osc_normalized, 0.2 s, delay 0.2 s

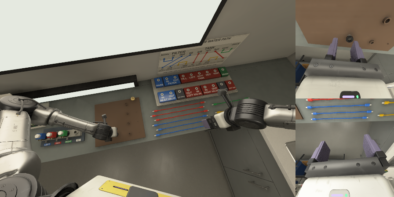R 370 -269 332, 7 5 -100, 52 -85 -1, 94. L 215 248 74, 0 0 -100, 34 -94 0, 38. Base. Head 12 69. Camera 215 11 836, 36 8 -93, 21 -98 0

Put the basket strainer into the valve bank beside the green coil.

[0.000, 0.000, 0.000, 0.000, 0.000, 0.000, -1.00, 0.000, -0.017, -0.010, 0.000, 0.000, 0.000, 0.19, 0.000, 0.000, 0.000, 0.000, 0.000]
